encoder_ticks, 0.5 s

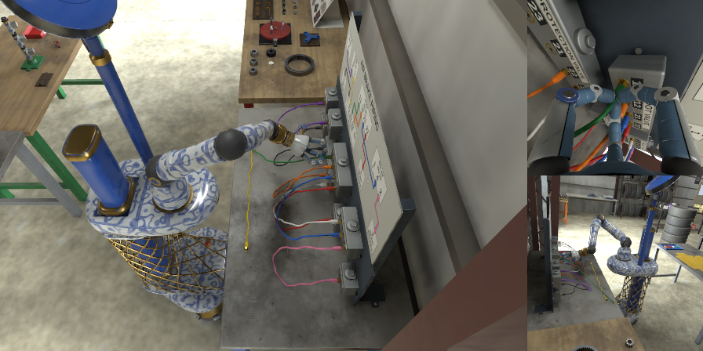R joints 17 51 58 113 50 -71 -20, 656 149 209, 88 -19 -43, 23 -64 74, 7, tips 0 -9 133, 10 6 131, -11 6 134. Torso joints 572. Base. Camera 475 -745 1305, -4 59 -81, 100 3 -3
2236,2633,2706,3338,2616,1240,1822,7,0,-9,133,10,6,131,-11,6,134,572,0,0,2048

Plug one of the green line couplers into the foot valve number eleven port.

2233,2638,2700,3324,2612,1247,1817,0,0,0,127,2,0,126,3,-1,124,572,0,0,2048
